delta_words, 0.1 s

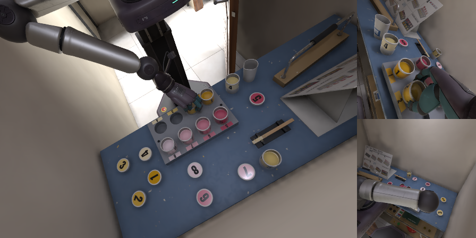R -109 628 354, 0 100 0, 88 0 -47, 48, tips 13 13 124, 23 75 125, 6 76 125, -10 43 56, -22 42 51. Base. Camera 697, -23 88 41, 97 25 0

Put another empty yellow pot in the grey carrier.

R up 1 close 15t502508499i500496499m500496499r500499500l500500500 B500500500
